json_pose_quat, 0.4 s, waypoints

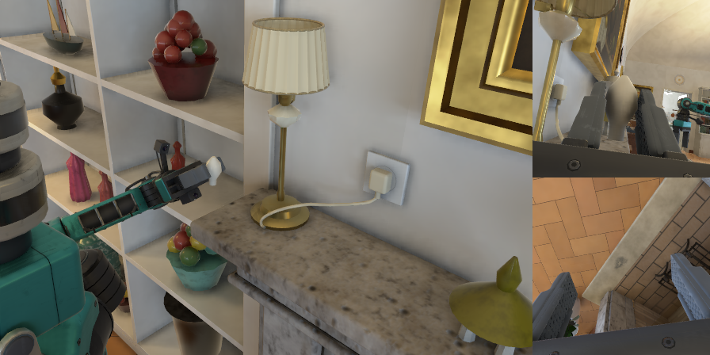R 483 -226 1116, 0 0 -100, 0 100 0, 94. L 224 469 1255, 65 -52 55, -62 -78 0, 31. Camera 297 -349 1659, 4 89 -46, 100 -3 2
{"right": {"position": [0.483, -0.226, 1.116], "rotation": [0.000, 0.000, 1.000, 0.000], "gripper": 0.094}, "left": {"position": [0.224, 0.469, 1.255], "rotation": [0.289, 0.446, -0.157, 0.833], "gripper": 0.031}}

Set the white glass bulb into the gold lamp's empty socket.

{"left": {"position": [0.252, 0.472, 1.320], "rotation": [0.102, 0.506, -0.062, 0.854], "gripper": 0.028}}
